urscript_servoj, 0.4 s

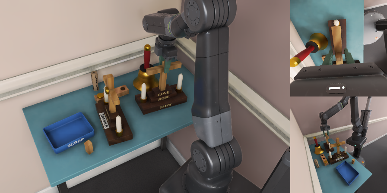R joints 22 29 86 0 65 91, 474 -233 206, 0 1 -100, -92 39 0, 37. Torso joints 449. Camera -128 536 971, 49 -53 -70, -72 -70 3
servoj([0.3776, 0.5078, 1.5039, 0.0072, 1.1277, 1.5855])
rq_move(170)
set_torso([0.449])

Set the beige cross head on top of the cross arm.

servoj([0.3550, 0.4376, 1.4749, 0.0074, 1.2290, 1.5915])
rq_move(156)
